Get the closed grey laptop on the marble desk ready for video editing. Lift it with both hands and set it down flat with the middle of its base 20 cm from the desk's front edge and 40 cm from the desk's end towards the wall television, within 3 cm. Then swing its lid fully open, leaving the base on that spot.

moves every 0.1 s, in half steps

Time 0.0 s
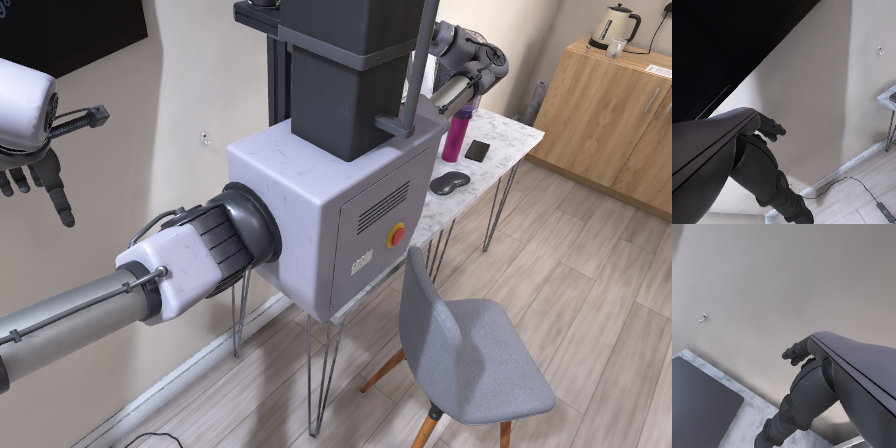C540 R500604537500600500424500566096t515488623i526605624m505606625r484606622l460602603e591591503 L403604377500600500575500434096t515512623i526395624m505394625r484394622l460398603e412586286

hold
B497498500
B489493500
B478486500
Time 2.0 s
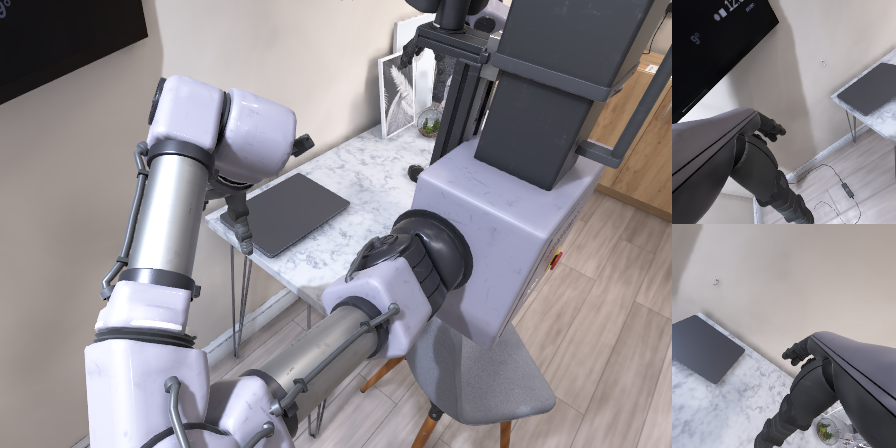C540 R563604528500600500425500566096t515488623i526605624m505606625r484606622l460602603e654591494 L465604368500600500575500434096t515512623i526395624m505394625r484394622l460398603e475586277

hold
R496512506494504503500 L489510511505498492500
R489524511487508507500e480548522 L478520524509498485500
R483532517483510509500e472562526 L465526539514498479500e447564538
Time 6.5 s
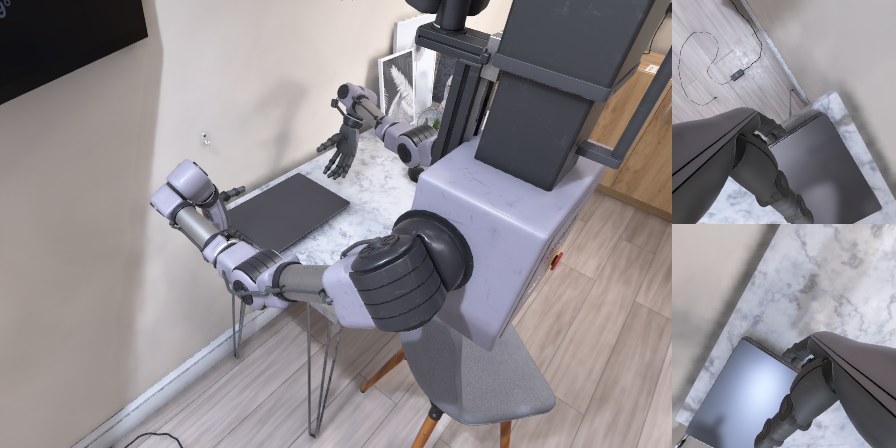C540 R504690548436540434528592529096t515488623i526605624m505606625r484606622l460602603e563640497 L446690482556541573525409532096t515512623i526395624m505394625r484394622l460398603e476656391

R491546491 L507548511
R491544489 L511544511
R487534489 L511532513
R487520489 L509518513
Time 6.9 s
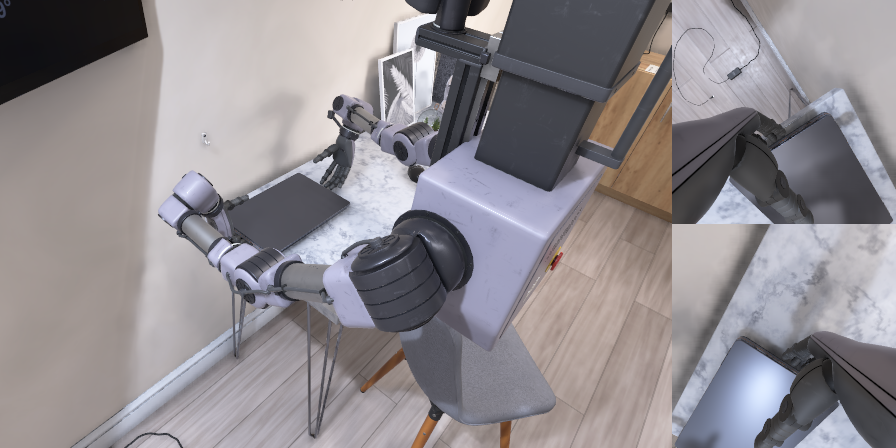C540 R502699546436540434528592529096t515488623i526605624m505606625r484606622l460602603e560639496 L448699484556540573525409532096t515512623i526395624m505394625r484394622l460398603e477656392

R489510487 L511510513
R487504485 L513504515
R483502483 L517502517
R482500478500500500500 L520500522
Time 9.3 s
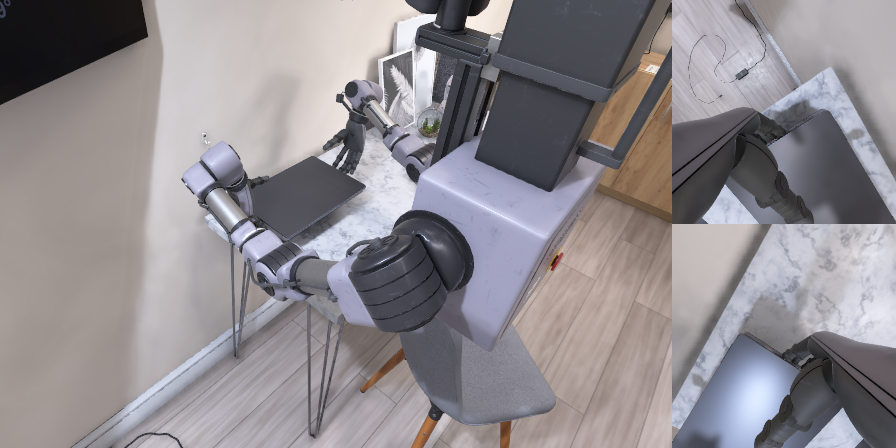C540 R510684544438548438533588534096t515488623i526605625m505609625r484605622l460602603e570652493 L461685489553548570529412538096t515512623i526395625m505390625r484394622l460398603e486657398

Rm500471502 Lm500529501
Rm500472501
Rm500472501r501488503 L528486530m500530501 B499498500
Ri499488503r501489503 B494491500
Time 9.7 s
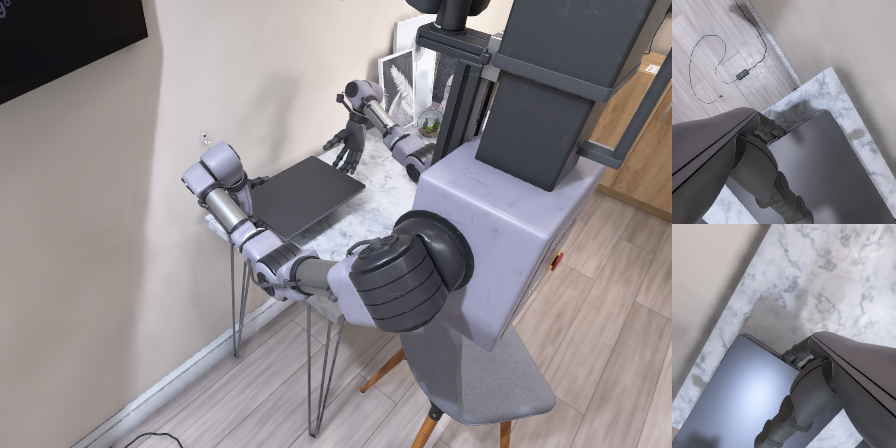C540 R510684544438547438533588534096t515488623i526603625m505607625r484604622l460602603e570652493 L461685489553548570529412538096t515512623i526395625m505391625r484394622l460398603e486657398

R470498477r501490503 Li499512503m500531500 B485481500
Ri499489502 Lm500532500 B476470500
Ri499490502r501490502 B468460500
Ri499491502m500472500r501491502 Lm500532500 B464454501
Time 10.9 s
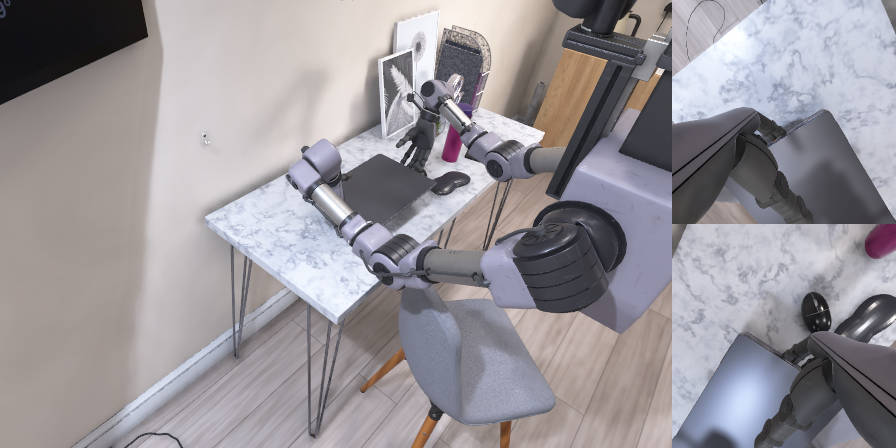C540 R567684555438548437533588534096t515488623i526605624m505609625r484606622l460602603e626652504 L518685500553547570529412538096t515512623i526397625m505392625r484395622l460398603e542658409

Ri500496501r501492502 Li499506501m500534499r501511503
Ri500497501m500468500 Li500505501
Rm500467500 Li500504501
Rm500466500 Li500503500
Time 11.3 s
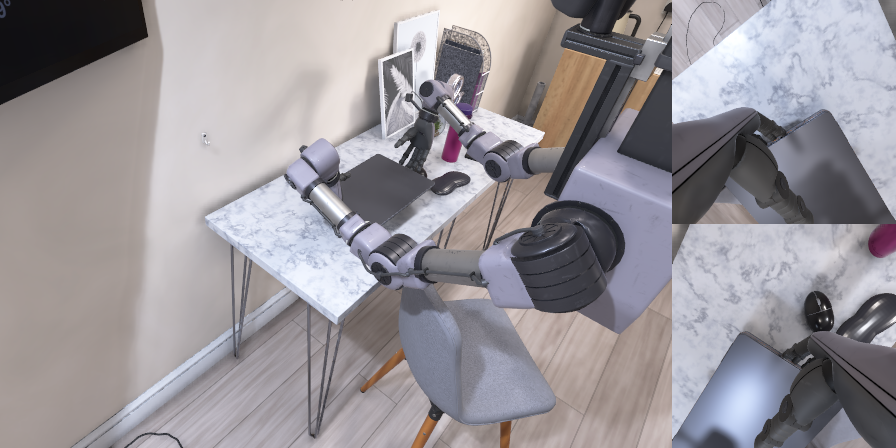C540 R566684555438547437533588534096t515488623i526607624m505610624r484607622l460602603e626652504 L516685500553548570529412538096t515512623i526396625m505392625r484395622l460398603e542657409

Ri500497501 Lr501510502
Rm500465500 Li500502500
Li500501500
Ri500497500m500464500 Li500500499
Lr501510503
Ri500498500 Li500500499
R468504477i500498500 L525494530i500499499r501510503
R470516477 L525506530i500499499
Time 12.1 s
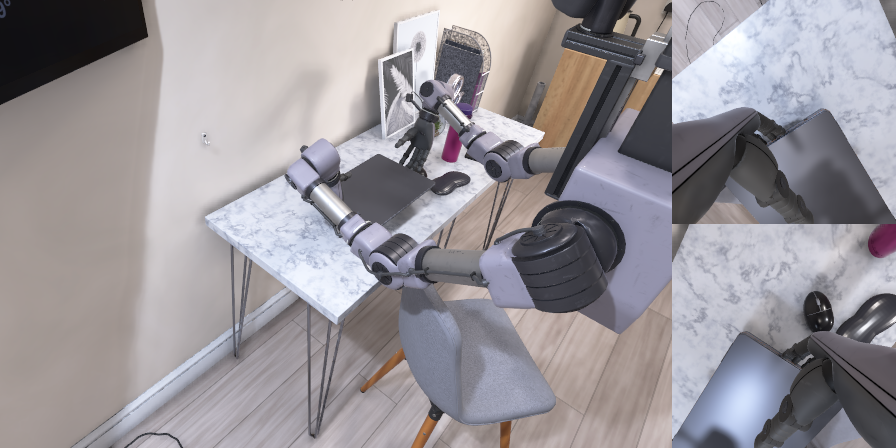C540 R566684555438547437533588534096t515488623i526607624m505610624r484607622l460602603e626652504 L517686500553547570529412537096t515512623i526394624m505391624r484393622l460398603e542657409

R470532477i500499500 L526522528i500499499
R470542477i500499500 L524532528513500489500i500499499
R470546477487502511500i500499500 L523534530
R470542477r501491502 L523530532i500499499
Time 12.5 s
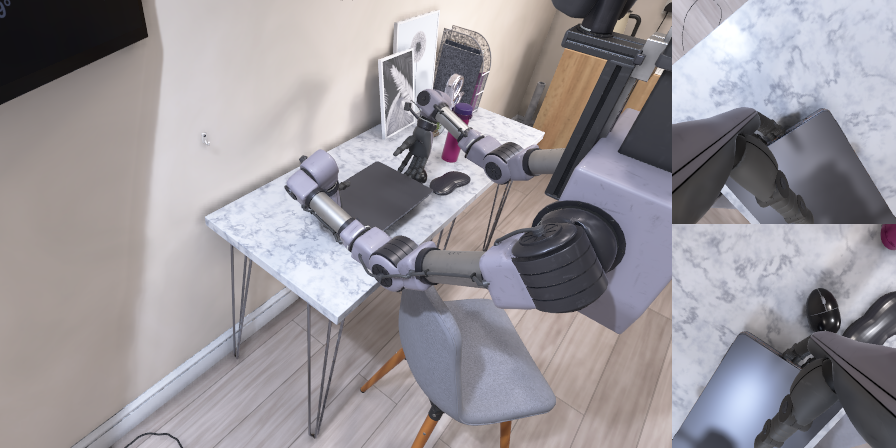C540 R566693555438547437533588534096t515488623i526607624m505610624r484607622l460602603e626653503 L517694500554547570529412537096t515512623i526393624m505391624r484393622l460398603e542658408

R470534477 L523522530i500498499
R470526477i500500499 L526514528
R468518477 L526506528
R470514479 L525504530i500498499
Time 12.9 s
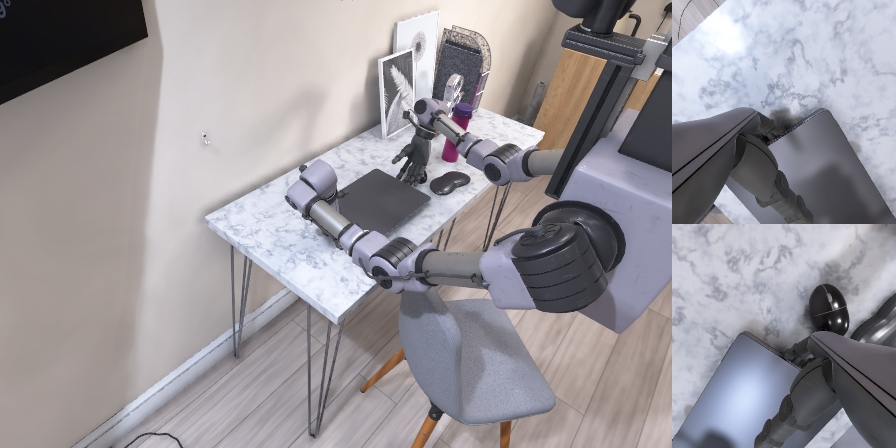C540 R566699555438547437533588534096t515488623i526607624m505610624r484607621l460602603e625653502 L516700500554547570529412537096t515512623i526393624m505391624r484393622l460398603e542659408

R473508484 L520498526
R483504492i500501499 L513498515i500497498m500534500
R495500508 L500496500r501510502
R512496525 L483492482m500531500
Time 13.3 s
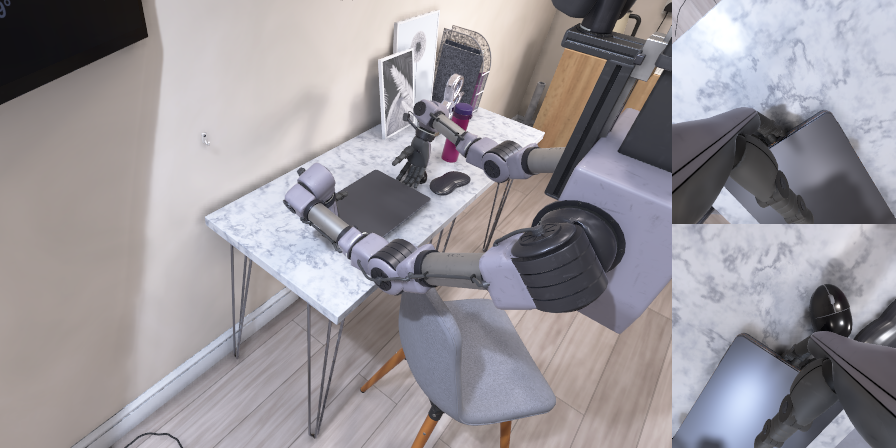C540 R566701556438545436532589532096t515488623i526604625m505603626r484601623l460602603e624651504 L516701499555545570528411536096t515512623i526396625m505398626r484399623l460398603e542659406

R528480525i501505497m500471499r500497501 L476478476i501493496m500527499r500504501
R541462508i501507497m500481498r500504499 L480460480i501492496m500518498r500495499
R555464487498506502500i500503499m500499500r499507499 L481450482i500498499m500509499r499491498
R562484459498514502500m500523501r499507498 L486456481i500501500m500490501r499492498
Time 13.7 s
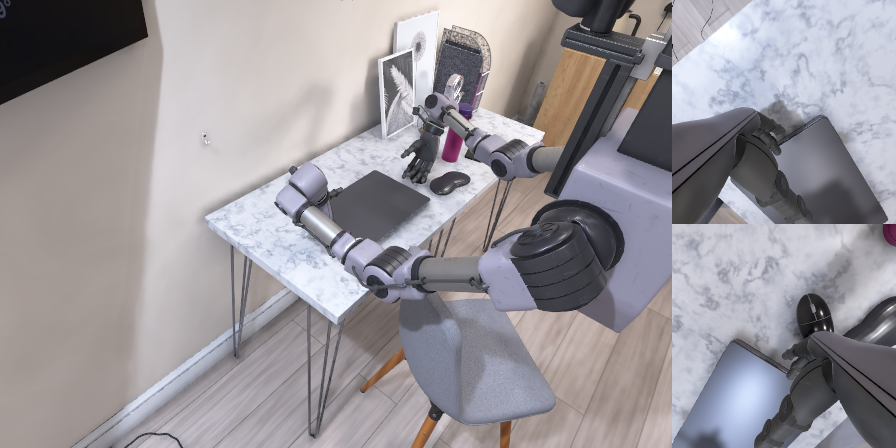C540 R574695558435541436529591529088t515488623i526605625m505577625r484602623l460602603e634654505 L511694495555541572525409532089t515512623i526393624m505423625r484399623l460398603e540661402

R565498444498520502500i500501500m500525501 L486458479m500479501
R572500434498530502500m500520499 L484456476504498502500m500479500
R574498430498542502500m500510499r500501500 L482456474506496505500m500482499
R571498426498550502500m500505499 L483456468506494505500r500499500
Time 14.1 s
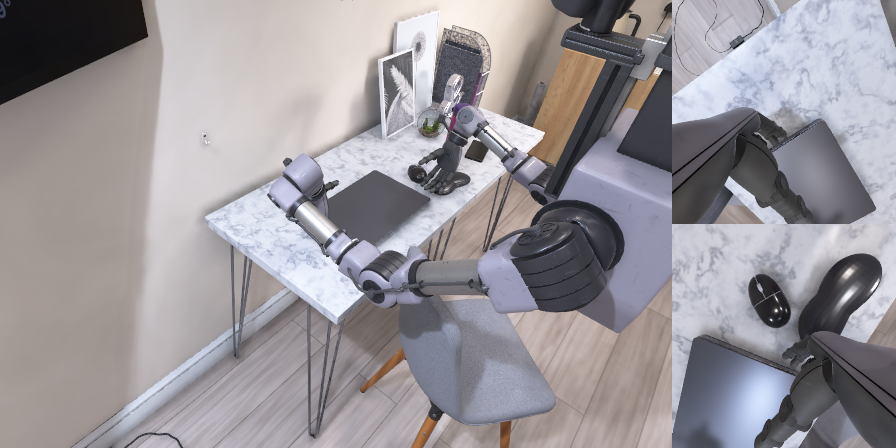C540 R588695546422541453535591522096t515488623i526606624m505605626r484606621l460602603e667666497 L508685490553540574526409531096t515512623i526399626m505399626r484394622l460398603e538662399

R556498431496554504500 L481454462505492507500m500495499
R528504438495552506500 L479456462507492509500
R499512446497542506500 L481464464509492507500
R482516452497532506500 L483472468507492507500
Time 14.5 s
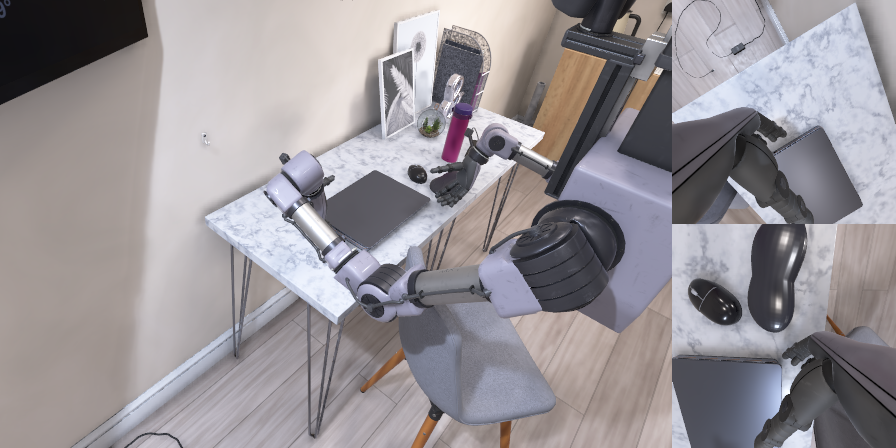C540 R594696534410539483538592508096t515488623i526606624m505606625r484606622l460602603e692664488 L504676482547539579529408528096t515512623i526399626m505394625r484393622l460398603e536665393

R479516462498524504500 L486480475506494505500
R486510479500514502500 L493488487504496502500
R493506491500506500500
L500498500
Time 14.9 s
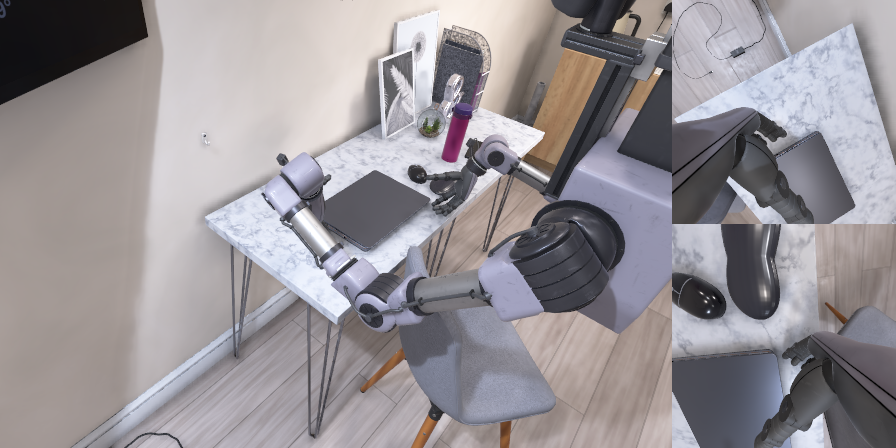C540 R591699529407537494537593502096t515488623i526606624m505607625r484606622l460602603e690671480 L502673479543538582531409527096t515512623i526399626m505394625r484393622l460398603e536667389

hold
hold
R494502497
R484506495
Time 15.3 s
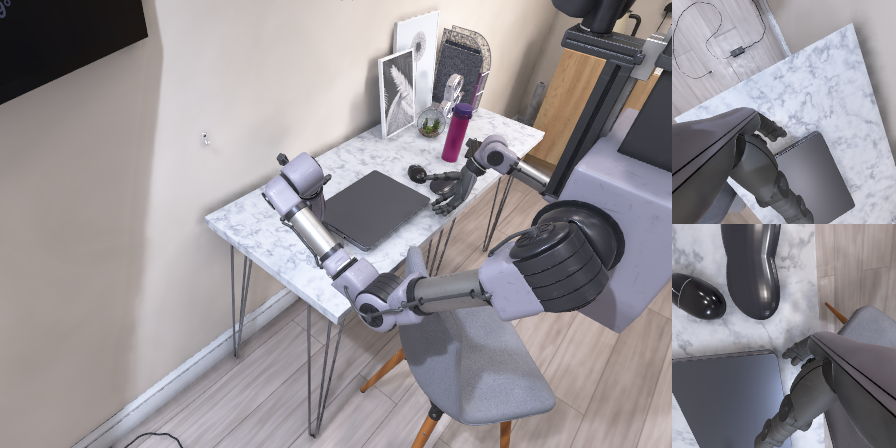C540 R590699529408538494537593502096t515488623i526606624m505607625r484606622l460602603e689672479 L502673479543538582530409526096t515512623i526399626m505394625r484393622l460398603e536667389

R476508494
R476506498
R482502500
R486500503
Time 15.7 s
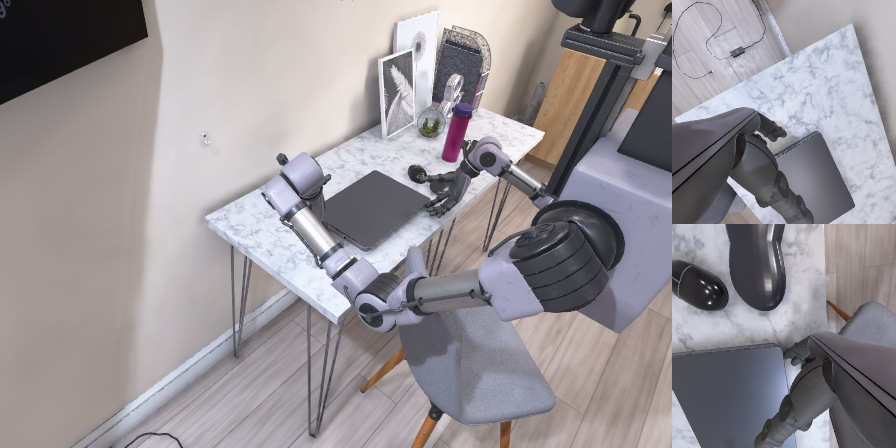C540 R586700528407537494537593502096t515488623i526606624m505607625r484606622l460602603e681677476 L502673479543538582530409527096t515512623i526399626m505394625r484393622l460398603e536667389

R490496501
R494490501
R496480502i500498501
R496472504i500496502
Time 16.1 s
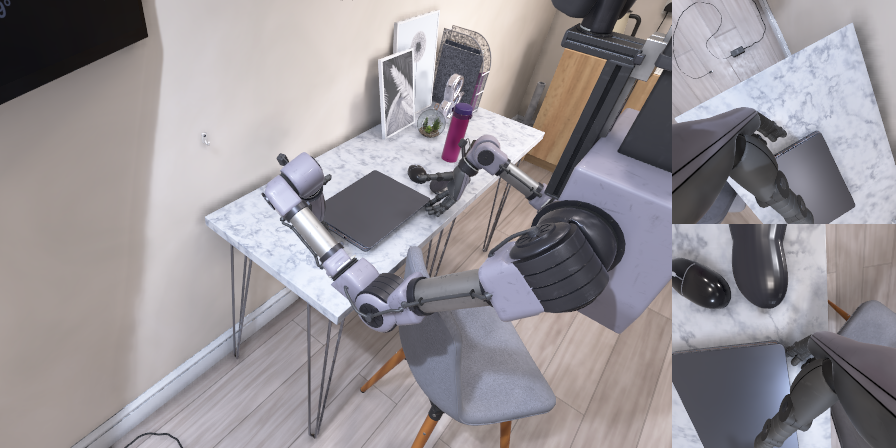C540 R585699528408538494538593502096t515488623i526611622m505607625r484606622l460602603e679677477 L502673479543538582530409527096t515512623i526399626m505394625r484393622l460398603e536667390

R495458506502500502500i499493503
R493444507505500507500i499492503
R489428511507498509500i499490504
R485414513507498511500i499490504
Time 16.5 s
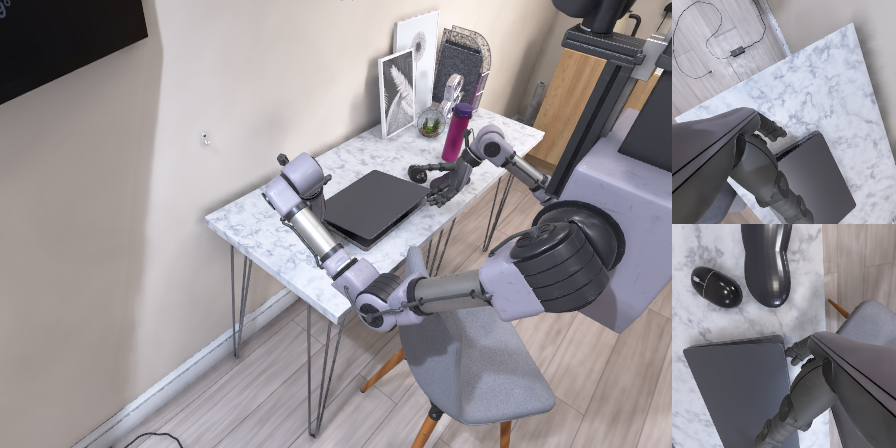C540 R584688529407536495536593503096t515488623i526609623m505607625r484606622l460602603e682673482 L502673479543538582530408527096t515512623i526399626m505394625r484393622l460398603e536667390

R474404520509498513500i499490503
R465400527511498515500
R457398534511498515500i499493502
R450404542511498515500
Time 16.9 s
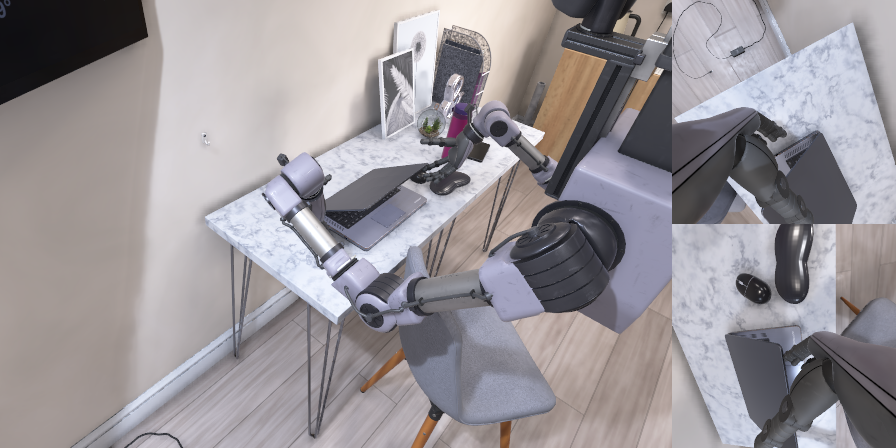C540 R579668534404528496528596509096t515488623i525601626m505607625r484606622l460602603e678667492 L502673479543538582530409527096t515512623i526399626m505394625r484393622l460398603e536667390

R446416545509498515500i500499500
R439424551511500515500i500501500
R433434556511500515500i500502500
R428446560511500515500i500503499
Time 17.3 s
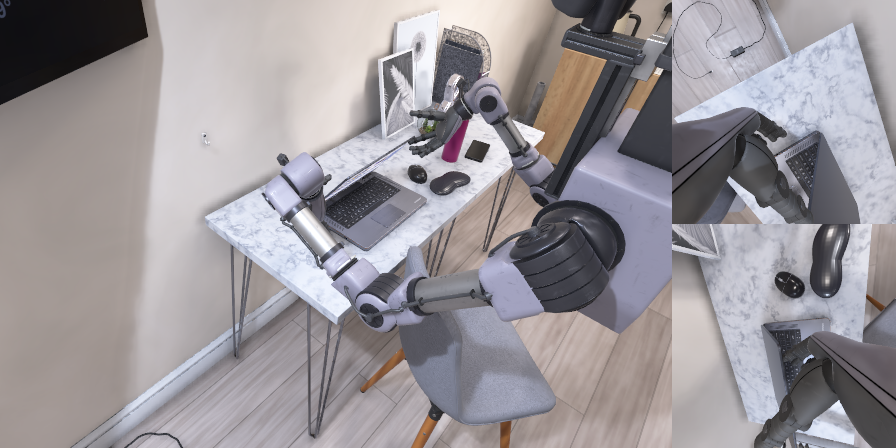C540 R567652544402519497519597516096t515488623i525601626m505607625r484606622l460602603e659667497 L502673479543538582530409527096t515512623i526399626m505394625r484393622l460398603e536667390

R426458566509500513500i500502499
R424470567509500513500i500503499
R424482567511500513500i500505498
R424494567511502513500i501506498
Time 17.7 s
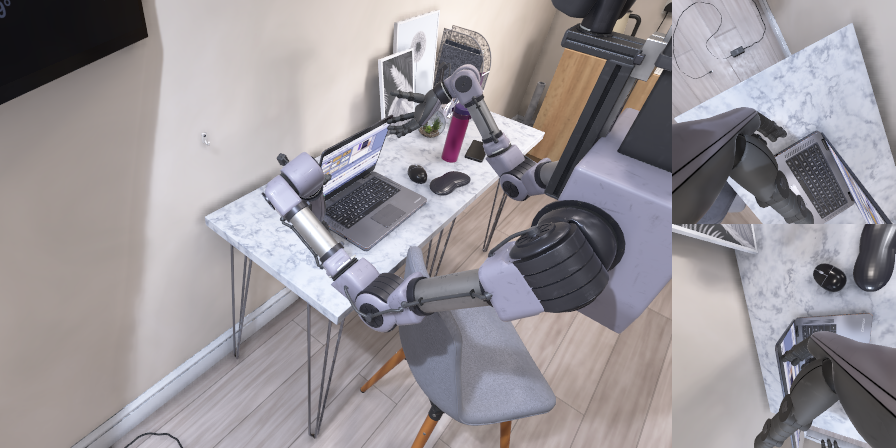C540 R551645558401511497510597522096t515488623i525601626m505607625r484606622l460602603e638662500 L502673479543538582530409527096t515512623i526399626m505394625r484393622l460398603e536667390

R426506566509502513500i501506498
R428516564509502513500i501507498
R435524558507502511500
R443530551505502507500
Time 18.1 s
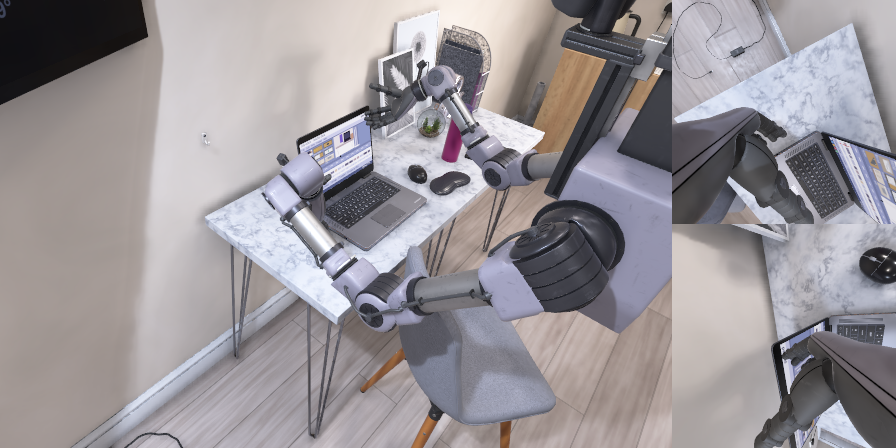C540 R536647572400502497501596528096t515488623i526605624m505607625r484606622l460602603e624655501 L502673479543538582531409527096t515512623i526399626m505394625r484393622l460398603e536667390

R450530546i500504498
R456530538
R467526529
R476522522
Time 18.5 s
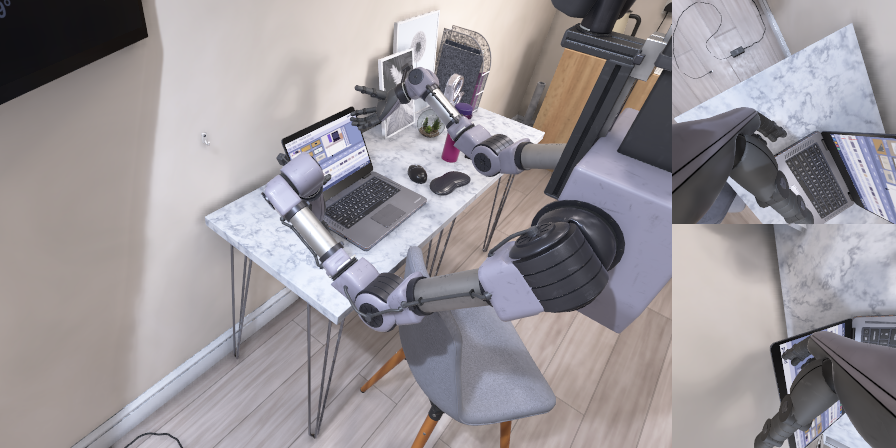C540 R527653580400501498500596529096t515488623i526605625m505607625r484606622l460602603e615646502 L502673479543538582531409526096t515512623i526399626m505394625r484393622l460398603e536667390

R485514515
hold
hold
R500502500
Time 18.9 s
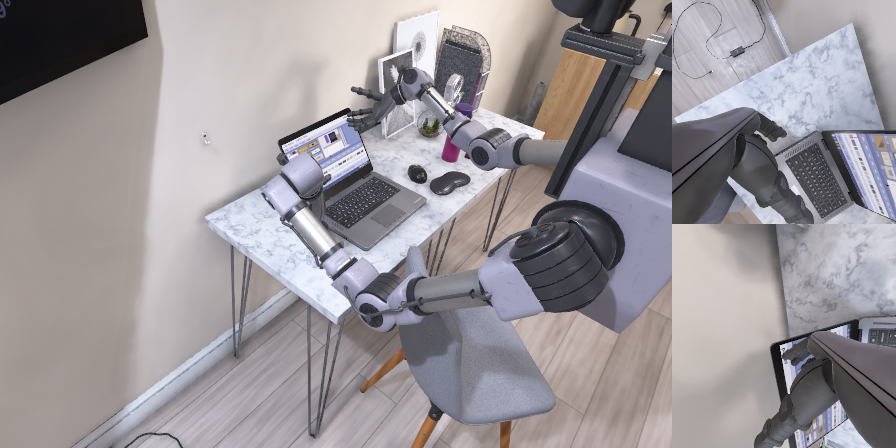C540 R525655582400501498500596529096t515488623i526605625m505607625r484606622l460602603e613643503 L502673479543538582530409526096t515512623i526399626m505394625r484393622l460398603e536667390

R498504502i500502499
R496506504
R493506505
R491506505
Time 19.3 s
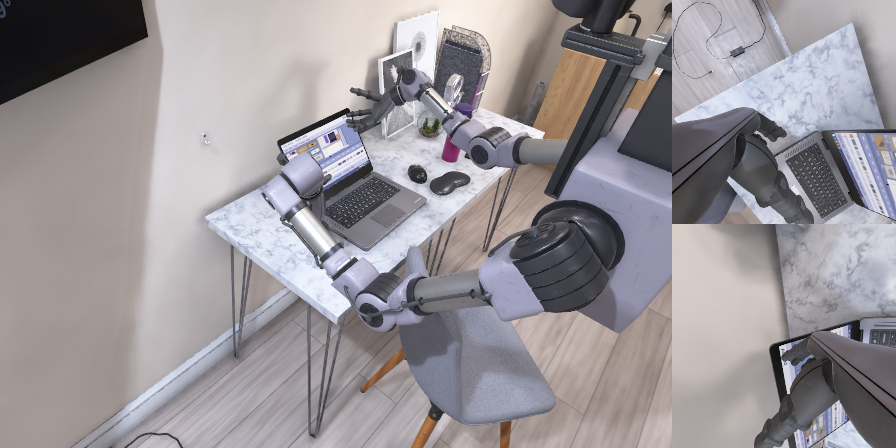C540 R524656582400501498500596529096t515488623i526602625m505607625r484606622l460602603e612642503 L502673479543538582530409527096t515512623i526399626m505394625r484393622l460398603e536667390

R491506507i501505498
R491508507i501506498
R493506507
R493508505i501506498
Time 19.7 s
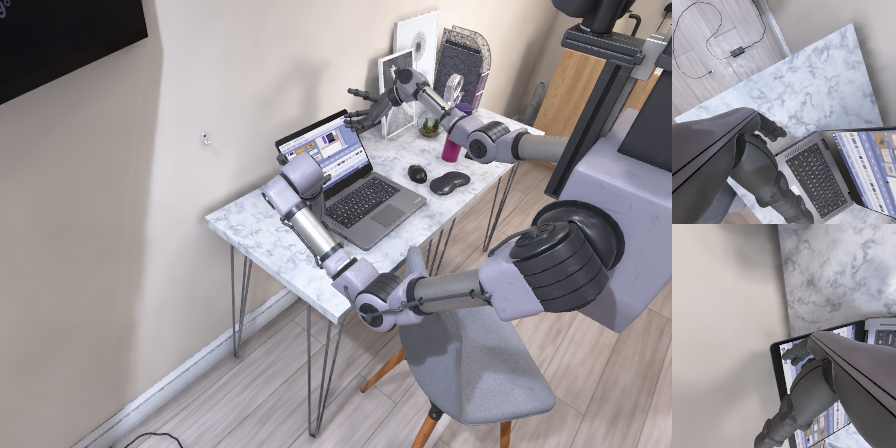C540 R522657584400501498500596529096t515488623i526605625m505607625r484606622l460602603e611638504 L502673479543538582530409526096t515512623i526399626m505394625r484393622l460398603e536667389

R500500500i501505498
hold
hold
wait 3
R502498500
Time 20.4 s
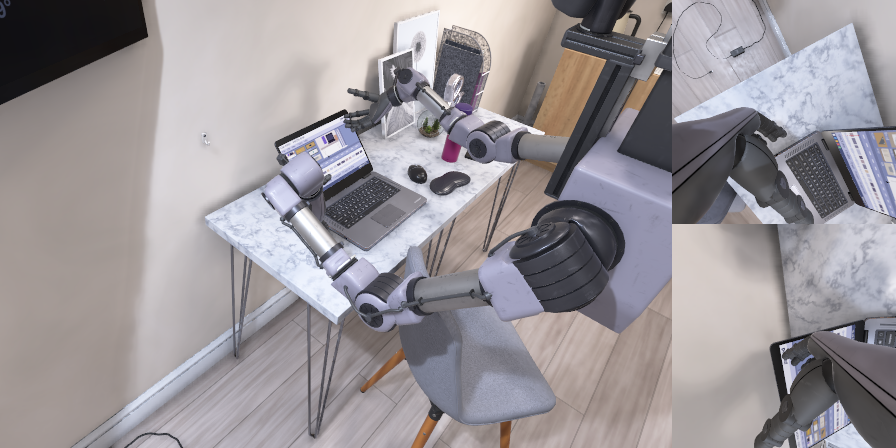C540 R522657584400501498500596529096t515488623i526605624m505607625r484606622l460602603e611638504 L502673479543538582530409527096t515512623i526399626m505394625r484393622l460398603e536667389

R511488493
R526474482
R545462470i500499500
R561452463i500498501
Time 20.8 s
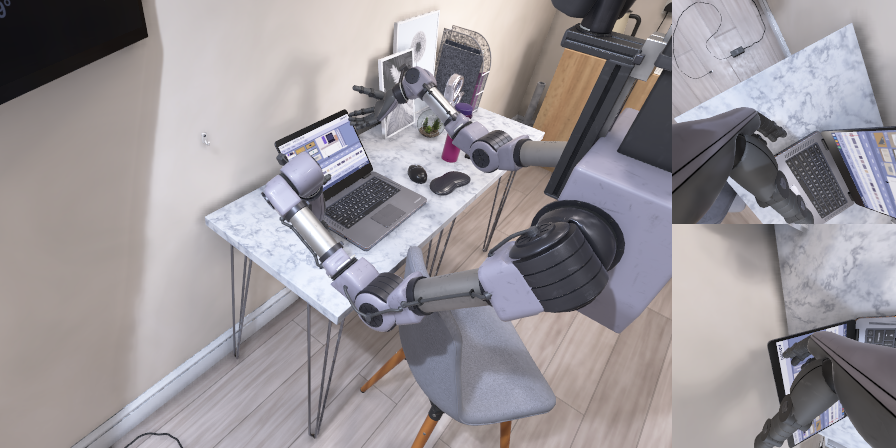C540 R527652580400501499501596529096t515488623i526607624m505607625r484606622l460602603e616646503 L502673479543538582530409526096t515512623i526399626m505394625r484393622l460398603e536667390

R574448458
R582450457
R578462463
R569472470
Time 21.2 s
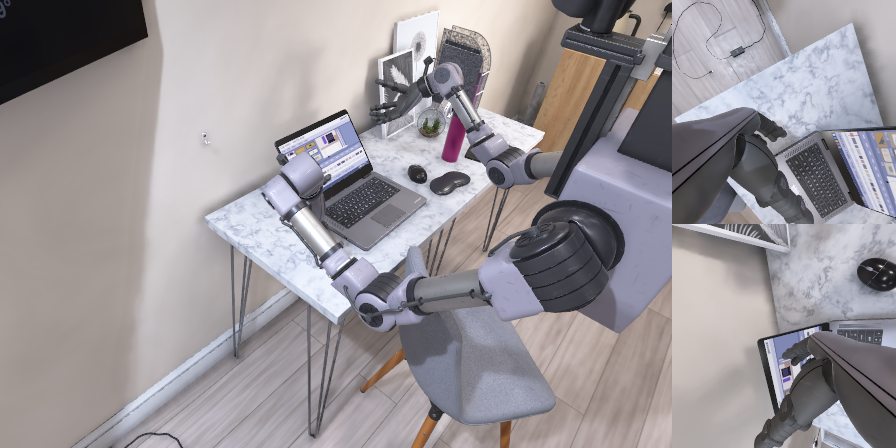C540 R544643572400501499501596529096t515488623i526605624m505607625r484606622l460602603e631657502 L502673479543538582530408526096t515512623i526399626m505394625r484393622l460398603e536667390

R550482480
R535490489
R516496495
hold
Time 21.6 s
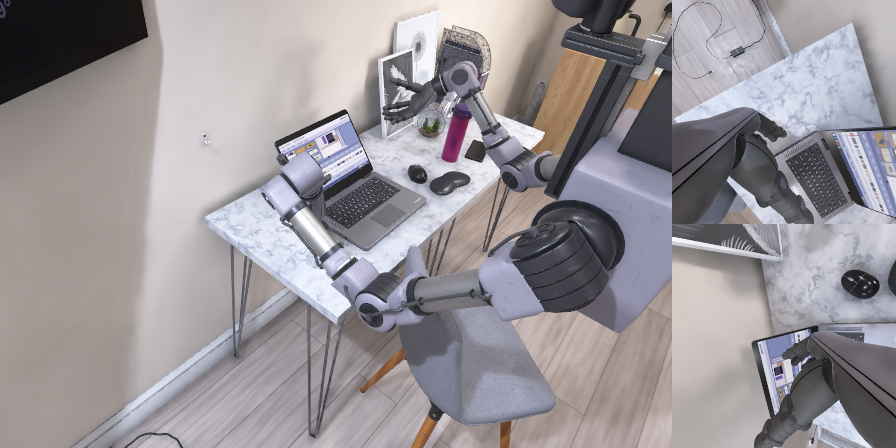C540 R551640569400501499501596529096t515488623i526606624m505607625r484606622l460602603e640659504 L502673479543538582530408526096t515512623i526399626m505394625r484393622l460398603e536667390

R500498500
hold
hold
hold
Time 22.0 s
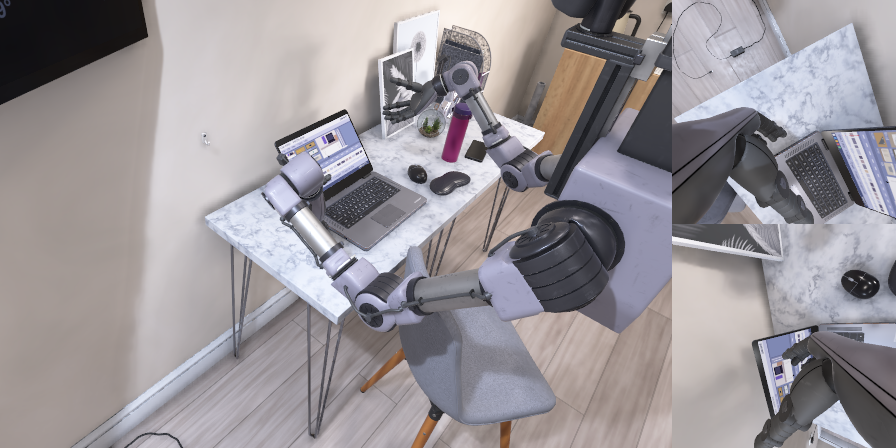C540 R551640569400501498500596529096t515488623i526606624m505607625r484606622l460602603e640658504 L502673479543538582530409526096t515512623i526399626m505394625r484393622l460398603e536667390

hold
hold
hold
hold
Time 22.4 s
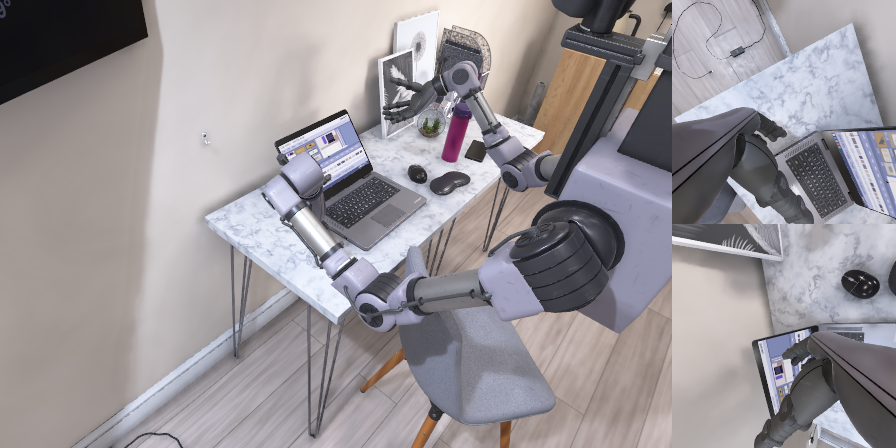C540 R551640569400501498500596529096t515488623i526606624m505607625r484606622l460602603e640658504 L502673479543538582530409526096t515512623i526399626m505394625r484393622l460398603e536667389

done
